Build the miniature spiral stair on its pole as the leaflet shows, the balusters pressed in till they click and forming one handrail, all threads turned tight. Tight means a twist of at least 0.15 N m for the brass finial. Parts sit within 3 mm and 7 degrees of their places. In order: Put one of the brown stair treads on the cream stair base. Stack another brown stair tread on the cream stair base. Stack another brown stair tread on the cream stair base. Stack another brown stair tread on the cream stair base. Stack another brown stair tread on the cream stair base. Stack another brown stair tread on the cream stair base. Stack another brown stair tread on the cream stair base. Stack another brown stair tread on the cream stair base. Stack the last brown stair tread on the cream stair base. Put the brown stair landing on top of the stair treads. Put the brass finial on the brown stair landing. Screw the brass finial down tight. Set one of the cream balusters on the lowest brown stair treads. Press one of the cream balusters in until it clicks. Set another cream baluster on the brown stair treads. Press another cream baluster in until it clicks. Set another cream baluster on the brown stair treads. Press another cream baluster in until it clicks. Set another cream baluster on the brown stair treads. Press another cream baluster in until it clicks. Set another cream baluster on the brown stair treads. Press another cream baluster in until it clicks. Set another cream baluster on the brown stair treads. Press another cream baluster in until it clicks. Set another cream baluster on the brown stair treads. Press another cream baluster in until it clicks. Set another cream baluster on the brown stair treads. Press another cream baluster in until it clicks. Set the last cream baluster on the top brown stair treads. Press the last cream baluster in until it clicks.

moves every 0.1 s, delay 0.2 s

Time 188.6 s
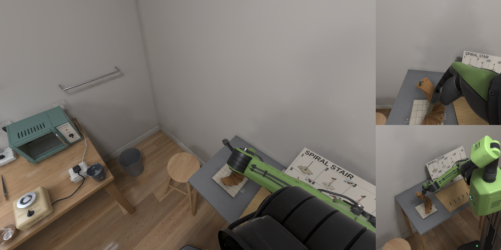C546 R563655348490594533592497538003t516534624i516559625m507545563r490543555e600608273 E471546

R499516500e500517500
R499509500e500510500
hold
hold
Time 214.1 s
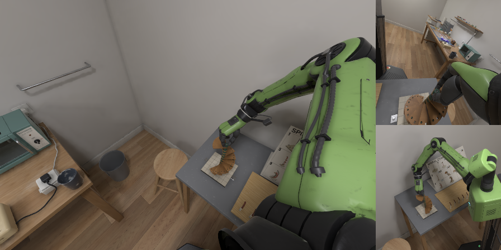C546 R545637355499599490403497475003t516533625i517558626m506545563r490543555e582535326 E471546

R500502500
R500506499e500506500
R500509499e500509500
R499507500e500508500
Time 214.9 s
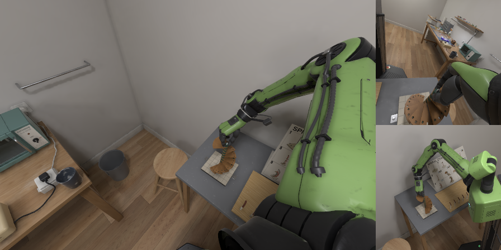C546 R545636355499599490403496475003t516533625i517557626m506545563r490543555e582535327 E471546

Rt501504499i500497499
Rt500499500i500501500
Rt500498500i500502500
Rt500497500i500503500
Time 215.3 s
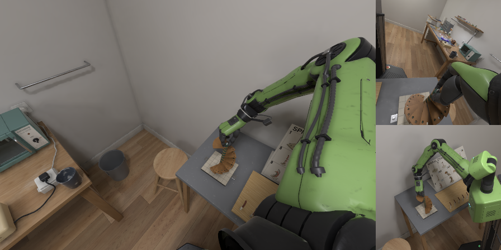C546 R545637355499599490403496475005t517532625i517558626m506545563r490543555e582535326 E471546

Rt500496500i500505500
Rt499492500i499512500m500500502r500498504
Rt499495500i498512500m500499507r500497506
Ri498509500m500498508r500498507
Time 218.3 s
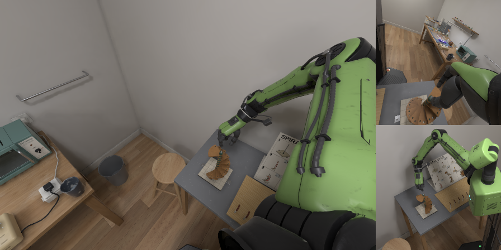C546 R545637355499599490403497475017t516524625i515569626m506544574r490541566e583535326 E471546

B500500437
B500500430
B500500425
R501500500 B500500422
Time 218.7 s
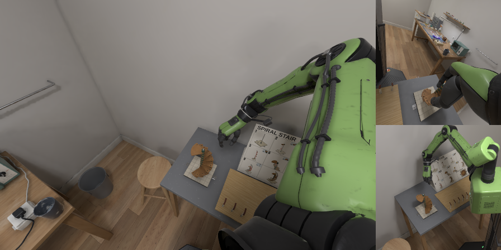C546 R545637355499599490403496475017t516524625i515569626m506544574r490541566e582535326 E471546

B500500420
B500500420
B500500421
B500500425
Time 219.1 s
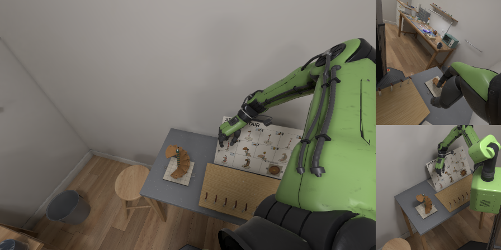C546 R546637355499599490403496475017t516524625i515569626m506544574r490541566e579535328 E471546

B500500430
B500500438
B500500446
R498499500 B500500456
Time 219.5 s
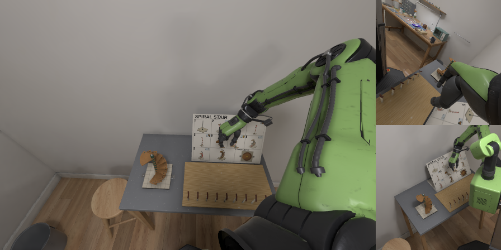C546 R546637355499599490403496475017t516524625i515569626m506544574r490541566e582535326 E471546

B500500467
B500500478
B500500490
R498500500
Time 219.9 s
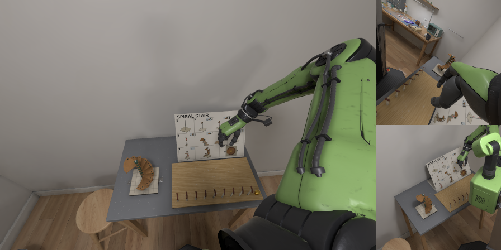C546 R545637355499599490403496475017t516524625i515569626m506544574r490541566e582535326 E471546

hold
hold
hold
hold
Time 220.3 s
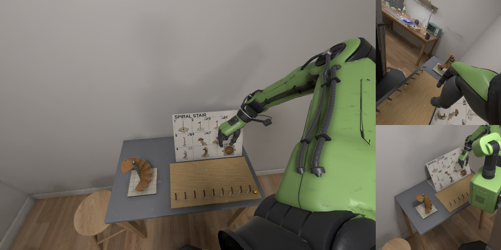C546 R545637355499599490403497475017t516524625i515569626m506544574r490541566e582535326 E471546

R504503500501503500500t499498500i499502500
R508508501502506501500t499495500i499505500
R516515501503512502500i500505500
R524522502504517502500
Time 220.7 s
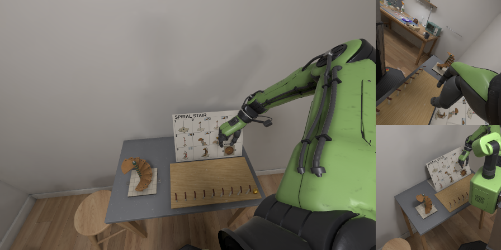C546 R547639355498600491402496479020t515522625i515571626m506544574r490541566e585536325 E471546

R531528500505521502500
R533531498505524502500
R534533494504525501500
R533534491504524500500
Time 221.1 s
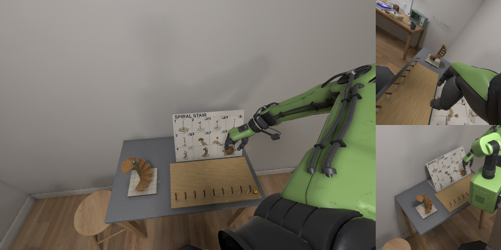C546 R558649356493600499401493508025t515519625i515574626m506544574r490541566e598546315 E471546

R533535487503524500500
R532535484502525499500
R531536480500525499500
R529536476500524499500
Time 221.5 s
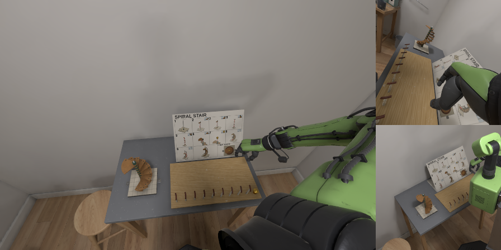C546 R573664351494600505410492543025t515519625i515574626m506544574r490541566e610560300 E471546

R527536472499523498500
R524535470498522498500
R520533469497521498500
R516530470497519498500
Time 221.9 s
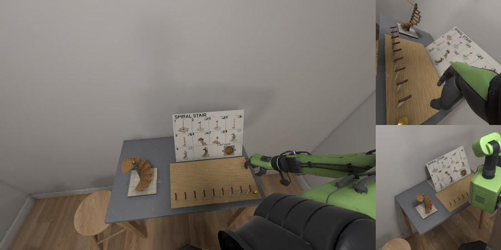C546 R585679340497600505430495571025t515519625i515574626m506544574r490541566e616573282 E471546

R511522476498514498500
R506514484498509499500
R502507492
hold
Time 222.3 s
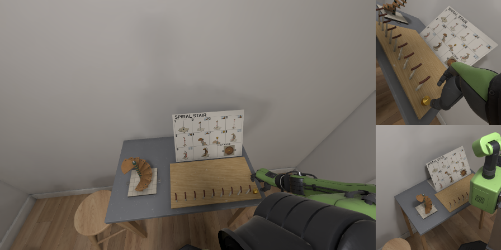C546 R590690329500600502447499585025t515519625i515574626m506544574r490541566e616582270 E471546

hold
hold
R501499497499499500500
R501499495
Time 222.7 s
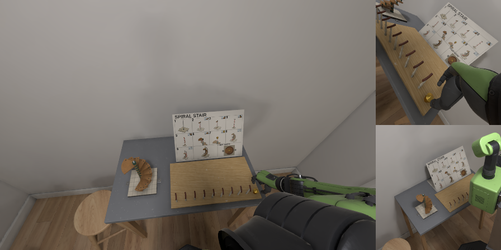C546 R590690329500600501447499585025t515519625i515574626m506544574r490541566e616582270 E471546

R501499497
R500499499
R500499500500500500500
hold
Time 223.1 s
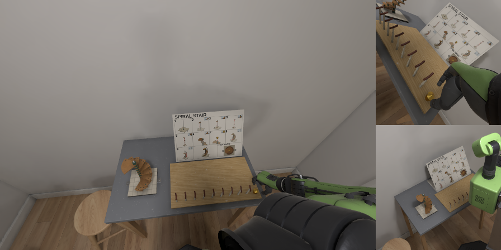C546 R591690328500600500446500584025t515519625i515574626m506544574r490541566e616581270 E471546

hold
hold
R500503500e500502502
R500509500e500509502
R500517500e500517500
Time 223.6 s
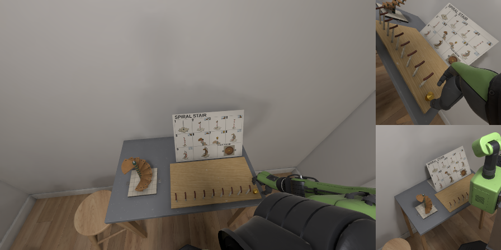C546 R591690328500600500446500584025t515519625i515574626m506544574r490541566e616581270 E471546

R500522500e500522499
R499522501e500522501
R499516501e500516502
R500507500e500507502
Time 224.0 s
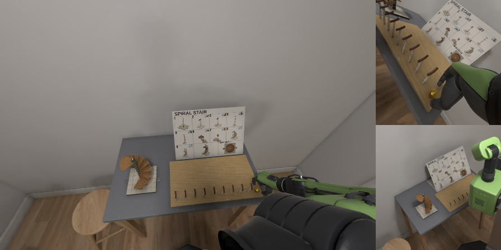C546 R590690328500600500446500584025t515519625i515574626m506544574r490541566e616580270 E471546

R500501499e500501500
hold
hold
hold
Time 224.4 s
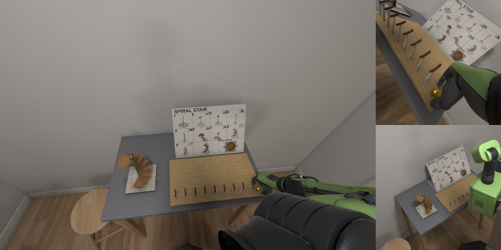C546 R591690328500600500446500584025t515519625i515574626m506544574r490541566e616581270 E471546

Rt500507500i499495500
Rt500508500
Ri500494500
Rt500506500i500494500
Rt500506500i500494500
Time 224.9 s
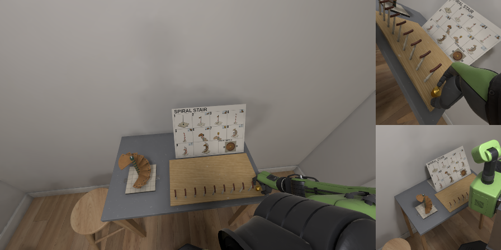C546 R591690328500600500446500584016t515526625i515570626m506544574r490541566e616581270 E471546

Ri500494500
Rt500502499i500498499
Rt501506498i501494498m500500499
Rt501510497i502490497m500500497r500500497
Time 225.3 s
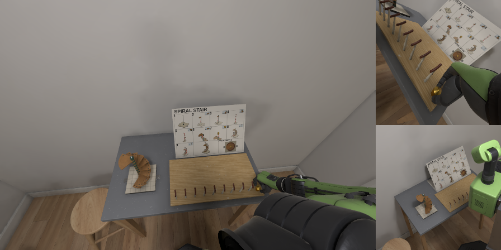C546 R591690328500600500446500584011t515529625i515566626m506544574r490541566e616581270 E471546

Rt501513496i502488497
Rm500500497r500500497
Rm500500497r500500497
Rt501511497m500500497r500500497
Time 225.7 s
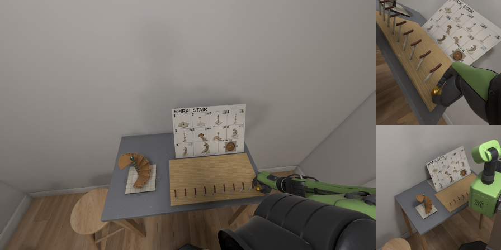C546 R591690328500600500446500584009t515530624i515565625m506544572r490541563e616581270 E471546

Rm500500497
Rm500500497r500500497
hold
R500496500m500500497r500501497e500496501
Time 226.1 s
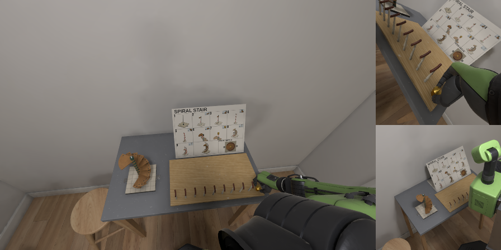C546 R591690328500600500446500584009t515531624i515565625m507544568r490541560e616581270 E471546

R500488500e500488501
R500479500m500500497r500501498e500479502
R499473499e501473504
R499469499e501469508
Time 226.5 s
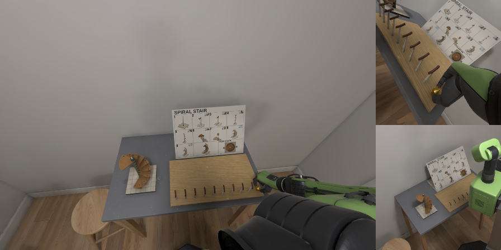C546 R591689328500600500446500584009t515531624i515565625m507544565r490542557e616581270 E471546

R500472499m500501499r499501499e501472505
R500474499e500475502
R500475499e500477500
R500475499e500478500
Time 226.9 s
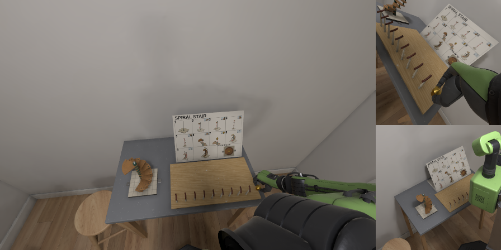C546 R591689328500600498446501584010t515531624i515565625m507545563r489543556e617579272 E471546

R500480498e499482495
R500487498e499489494
hold
hold
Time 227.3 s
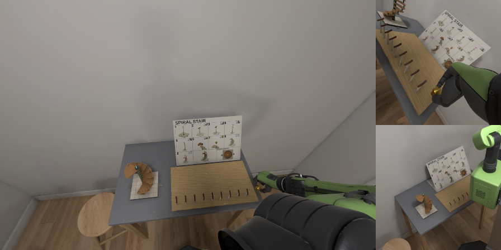C546 R591690328500600500446500584010t515531624i515565625m507545563r489543555e617581270 E471546

hold
hold
hold
B500500502
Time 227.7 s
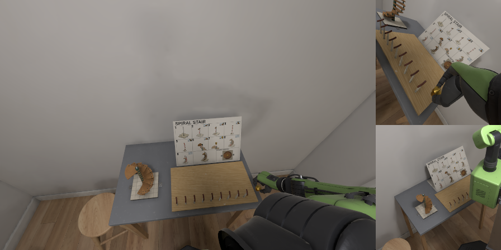C546 R591690327500600500446500584010t515531624i515565625m507545563r489543555e616581270 E471546

B500500509
B500500521
R499500501 B500500533
B500500544
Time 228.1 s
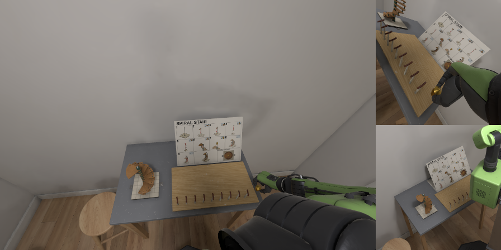C546 R590690328500600500446500584010t515531624i515565625m507545563r489543555e617581269 E471546

R498499501 B500500554
B500500563
B500500569
B500500575
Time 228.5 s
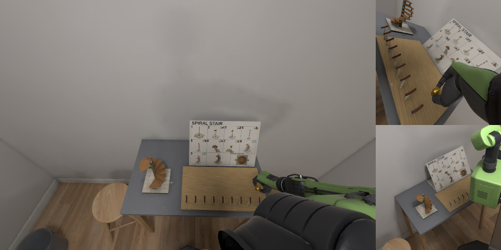C546 R590690328500600500446500584010t515531624i515565625m507545563r489543555e616581270 E471546

B500500578
B500500580
R499499500 B500500581
B500500579
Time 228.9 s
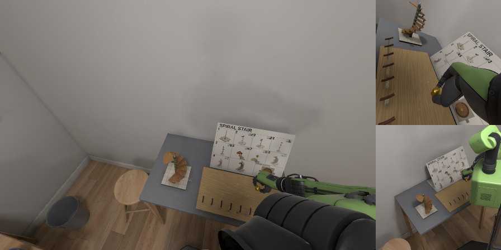C546 R590690328500600500446500584010t515531624i515565625m507545563r489543555e618581267 E471546

B500500576
B500500570
B500500564
B500500555
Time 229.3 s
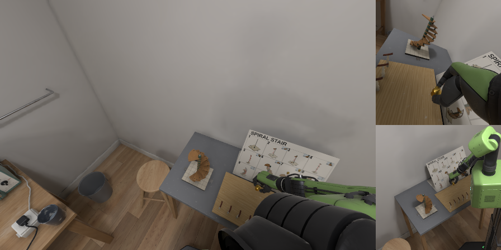C546 R590689328500600500446500584010t515531624i515565625m507545563r489543555e618581268 E471546

B500500545
R501500499 B500500534
B500500523
B500500512
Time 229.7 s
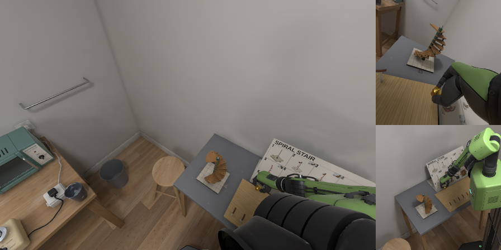C546 R590689328500600500446500584010t515531624i515565625m507545563r489543555e617581270 E471546

R501500499
hold
R500500500
hold
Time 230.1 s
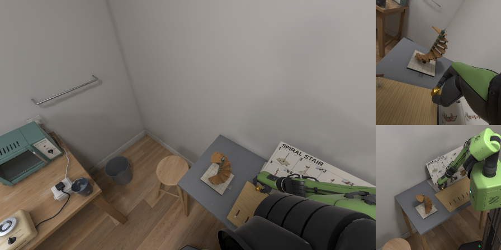C546 R591690328500600500446500584010t515531624i515565625m507545563r489543555e616581270 E471546

hold
R494494507500499500500
R488488516501498500500
R480480526501496501500
R474474531501495501500
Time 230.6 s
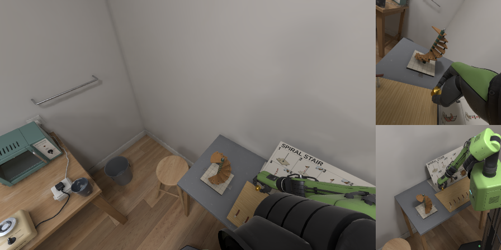C546 R589688330500600500446500584010t515531624i515565625m507545563r489543555e616579273 E471546

R469471532501494501500
R466471529502494501500
R465471526502494501500
R463469523501494500500
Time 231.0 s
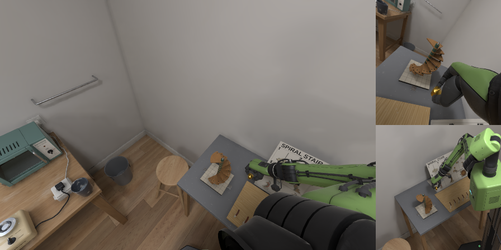C546 R578677342498600502439498580010t515531624i515565625m507545563r489543555e615571286 E471546

R461469520501494500500
R460470517501494500500
R462471513500494500500
R465474509500494500500
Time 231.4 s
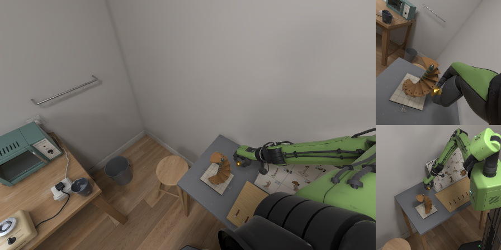C546 R560663352498600503432496573010t515531624i515565625m507545563r489543555e610560300 E471546

R472480505500495500500
R481487502500497500500
R491493500
hold
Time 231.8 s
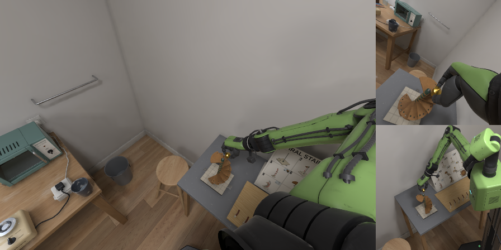C546 R548655355499600503427497568010t515531624i515565625m507545563r489543555e604551309 E471546

R500499500
hold
hold
R499499500499500500500
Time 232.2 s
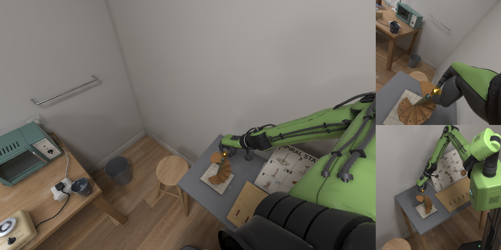C546 R547654355498600503427497568010t515531624i515565625m507545563r489543555e604551309 E471546

R498498500498500500500
hold
hold
hold
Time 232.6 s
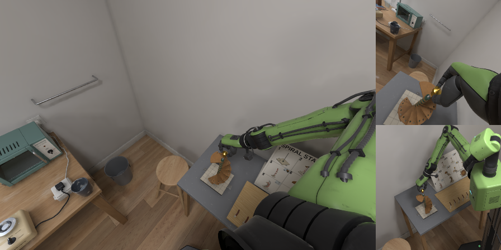C546 R547654355498600501427498568010t515531624i515565625m507545563r489543555e603550310 E471546

R499500500
Rt502510497i502487496
hold
R499499499
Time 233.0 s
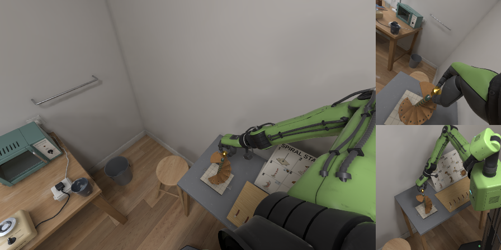C546 R547654355498600501427498568010t515531624i515565625m507545563r489543555e603550311 E471546

hold
hold
R500500500499500500500
hold
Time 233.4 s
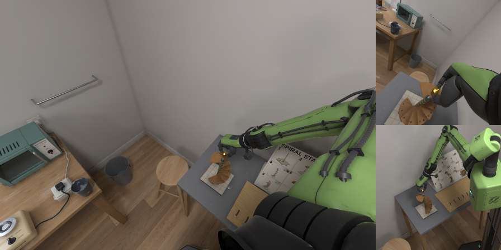C546 R546654355498600501427498568010t516530624i516564625m507545563r489543555e603550311 E471546

hold
hold
hold
R500500500500500499500
R500500501
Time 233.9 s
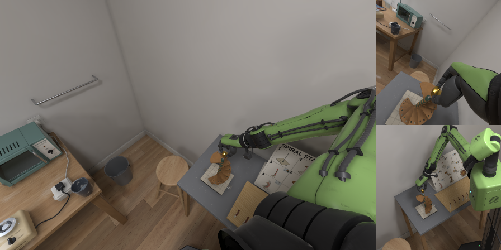C546 R546654355498600500427498568010t516530624i516564625m507545563r489543555e602549311 E471546

R499500501501500499500
hold
hold
hold
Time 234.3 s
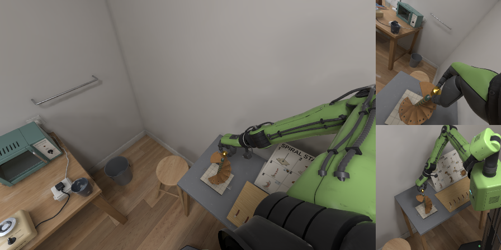C546 R546654355500600501427499568010t516530624i516564625m507545563r489543555e602549311 E471546

R500502500
R500508500e499508501
R500516500e499515501
R499519500e499519501
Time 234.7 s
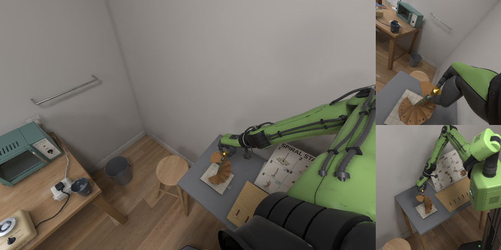C546 R547654355500600501427499568010t516530624i516564625m507545563r489543555e602549312 E471546

R499517500e499516501
R499509500e499509501
R500502500t500512497i501489497
hold
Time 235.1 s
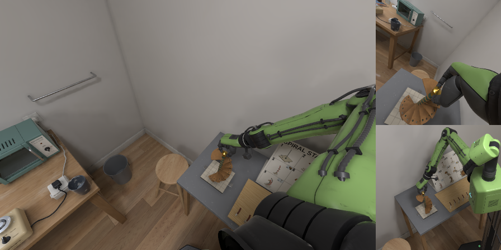C546 R546653355500600501427499568010t516529624i516564625m507545563r489543555e602549312 E471546

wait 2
Rt500506498i501494498m500500501r500500501
Rt500497500i500503500m500500502r500499502
Rt499495500i501505500m500500503
Rt494497500i505503500r500499502
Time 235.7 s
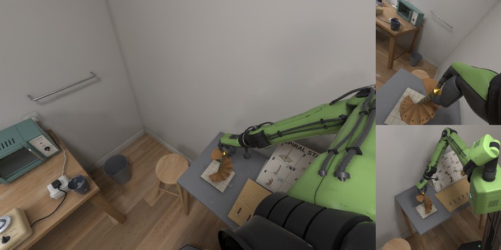C546 R546653355499600501427499568011t515529624i515565625m507545563r489543556e602549312 E471546

Rt489501500i511499500m500500502r500500502
Rt486505500i514495500m500500502r500500502
Rt489508500i511493500r500500502
Rt496508500i504492500m500500502
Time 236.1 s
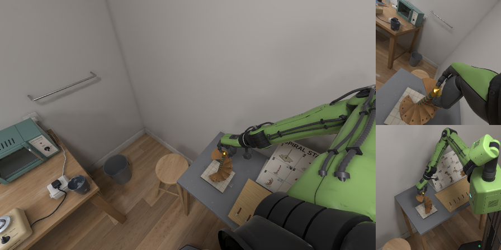C546 R546654355499600501427499568013t505527624i526566625m507545566r489542559e602549311 E471546

Rt503510500i497491499
Rt508511499i494489497r500500501
Rt509506500i495492498
Ri495493497
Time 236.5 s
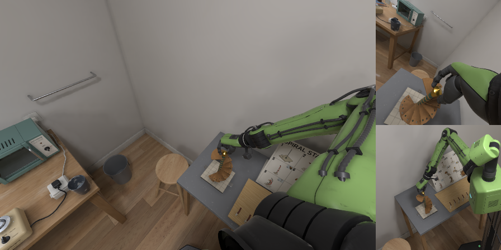C546 R546653355499600501427499568001t502536625i529559625m507545568r489542560e602549311 E471546

Rt509505499i495493497m500500501
Rt509505498i494493497
Rt510505498i494493497
Rt510506498i493493497
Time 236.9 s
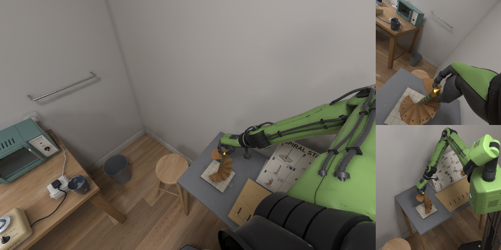C546 R546653355499600501427499568004t504534625i527561625m507545569r489542561e602549311 E471546

Rt510508498i494492497r500500501
Rt510509497i495491497
Ri497491497
Rt504499499i497500499
